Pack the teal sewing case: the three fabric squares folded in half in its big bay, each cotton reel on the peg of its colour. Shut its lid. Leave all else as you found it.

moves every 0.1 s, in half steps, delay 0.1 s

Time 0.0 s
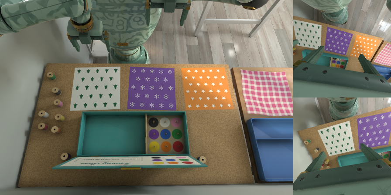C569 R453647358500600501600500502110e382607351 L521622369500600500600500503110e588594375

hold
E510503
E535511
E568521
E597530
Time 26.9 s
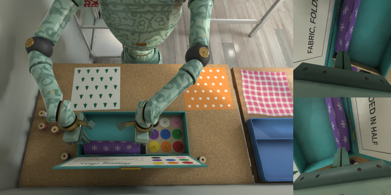C569 R445693275521593469502468405002e400646357 L497694274480592468498533595002e554641347

R500520524508500500500 L500520524508502500500
R500520524506500500500 L502520524508500500500
R500520524506500500500 L500520526508500500500
R500520524508500500500 L500520526506500500500e508520504
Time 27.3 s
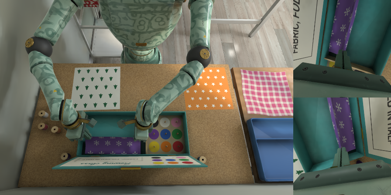C569 R445698280521594474502473404002e398647358 L497699279480594473498527596002e556643348

R500520524508500500500 L500520524506500500500
R500518522506500500500 L500518522508500500500
R500516522506500500500 L500518522508500500500
R500516522508500500500 L500516520506500500500
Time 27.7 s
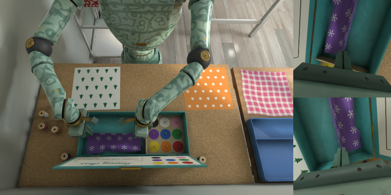C569 R445702284521595478502478403002e397649359 L496703284480595478498522598002e557646349

R500518522508500500500 L502516520506500500500
R500516520508500500500 L502516520508500500500
R500516520506500500500 L500516520508500500500
R500516520506500500500 L500516522506500500500
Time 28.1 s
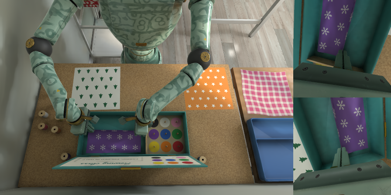C569 R445706288521596484502483401002e397650360 L497707288479596483498517599002e558648349

R500514520506500500500 L500514520506500500500
R500508512504500500500 L500508512
hold
hold
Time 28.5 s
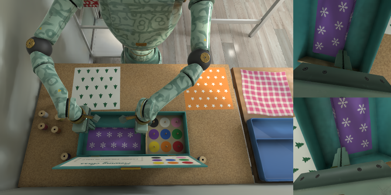C569 R445709291521597487502486401002e396651361 L496709291479597486498514599002e559649350

hold
R500498504500500500510 L500498504500500500510
R500496506500500500522 L500496506500500500522
R500496508 L500496508
R500496508 L500496508
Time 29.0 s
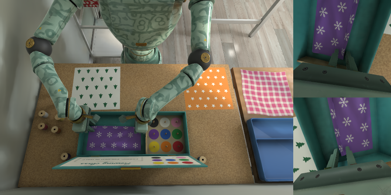C569 R445708292521597487502486401024e395651361 L496709291479597486498514599024e559649350

R500492510502500500500 L502494510502500500500
R502488512504500500500 L502490512504500500500
R502486512504500500500 L500486512504500500500
R500486512504500500503 L500484512504500500503
